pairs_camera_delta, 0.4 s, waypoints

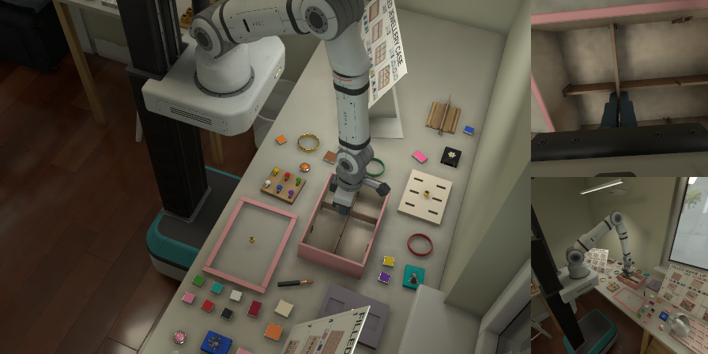R 209 85 1485, 0 60 80, -39 73 -56, 3. Base. Camera 1279, 0 -60 -80

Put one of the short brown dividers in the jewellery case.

position x=+0 y=+3 z=+4 grip=-3 | base forward=+0 left=+0 turn_left=+0.0
